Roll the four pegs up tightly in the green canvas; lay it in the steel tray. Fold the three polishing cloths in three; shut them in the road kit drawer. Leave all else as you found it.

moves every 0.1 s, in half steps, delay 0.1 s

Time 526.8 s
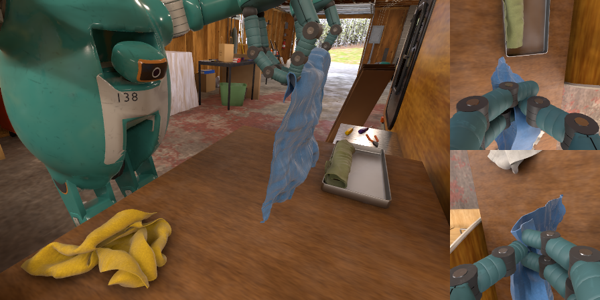C524 R521506337532593480421537549000t500494645i512504646m488502646e445462302 L552504393532593480578462450000t500498643i512504643m488497646e532460478

hold
hold
hold
hold
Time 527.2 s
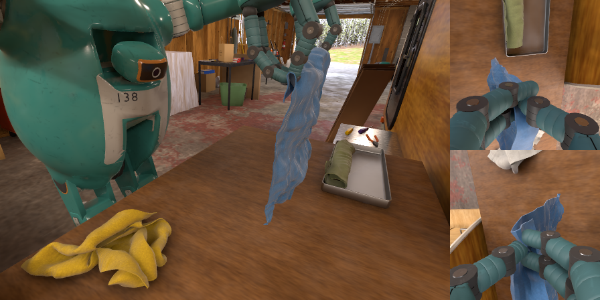C524 R521506337532593480421537549000t500494645i512504646m488502646e445462302 L552504393532593480578462450000t500498643i512504643m488497646e532460478

hold
hold
hold
hold
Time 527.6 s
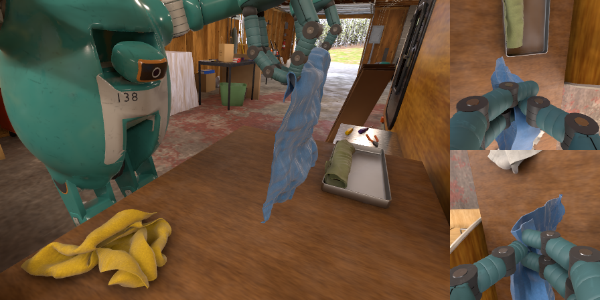C524 R521506337532593480421537549000t500494645i512504646m488502646e445462302 L552504393532593480578462450000t500498643i512504643m488497646e532460478

hold
hold
hold
hold
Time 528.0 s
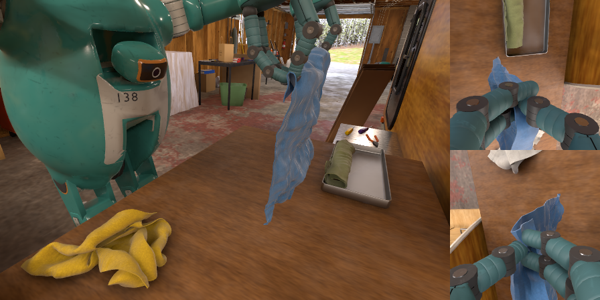C524 R521506337532593480421537549000t500494645i512504646m488502646e445462302 L552504393532593480578462450000t500498643i512504643m488497646e532460478

hold
hold
hold
B500503500
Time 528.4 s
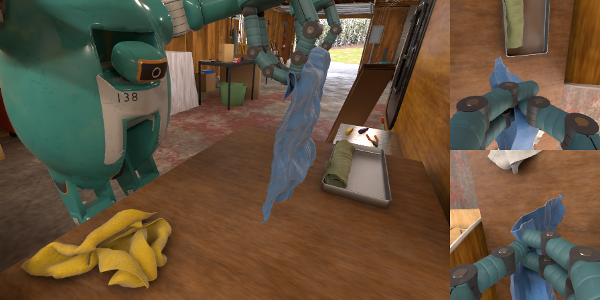C524 R521506337532593480421537549000t500494645i512504646m488502646e445462302 L552504393532593480578462450000t500498643i512504643m488497646e532460478

B499508500
B498514500
B497518500
B497522500
